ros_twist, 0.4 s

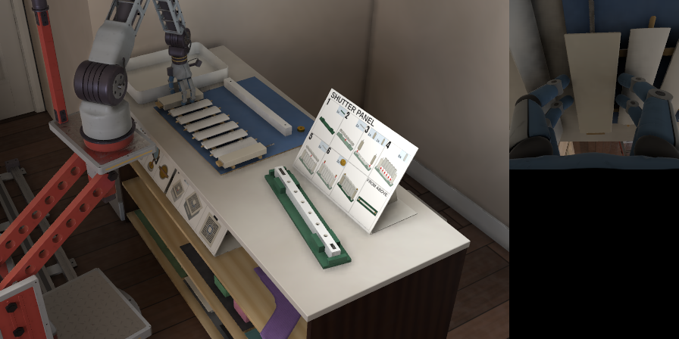R 697 275 39, 0 -1 -100, -12 -99 1, 71, tips 19 -43 147, 18 43 146, -18 43 146, -18 -43 147. Base. Camera -586 -1760 1404, 51 63 -58, 78 -63 0

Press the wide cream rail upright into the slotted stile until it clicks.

twist: {linear: {x: 0.000, y: 0.001, z: -0.002}, angular: {x: 0.00, y: 0.00, z: 0.00}}
gripper: {position: 0.061}
thumb: {thumb_x: 0.000, thumb_y: 0.014, thumb_z: 0.000}
index: {index_x: 0.000, index_y: -0.013, index_z: 0.000}
middle: {middle_x: 0.000, middle_y: -0.013, middle_z: 0.000}
ring: {ring_x: 0.000, ring_y: 0.013, ring_z: 0.000}
cmd_vel: {linear: {x: 0.000, y: 0.000}, angular: {z: 0.000}}
